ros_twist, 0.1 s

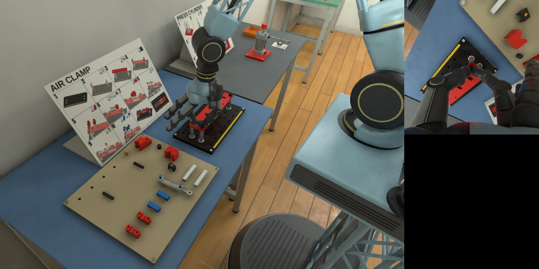R 514 112 957, 1 0 -100, 66 75 0, 0, tips 0 -13 175, 30 118 163, 0 10 176, -30 118 162. Camera 109 683 1547, 42 -60 -68, -79 -61 5

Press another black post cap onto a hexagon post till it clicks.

twist: {linear: {x: 0.000, y: 0.000, z: 0.000}, angular: {x: 0.00, y: 0.00, z: 0.00}}
gripper: {position: 0.000}
thumb: {thumb_x: 0.000, thumb_y: 0.000, thumb_z: 0.000}
index: {index_x: 0.000, index_y: 0.000, index_z: 0.000}
middle: {middle_x: 0.000, middle_y: 0.000, middle_z: 0.000}
ring: {ring_x: 0.000, ring_y: 0.000, ring_z: 0.000}
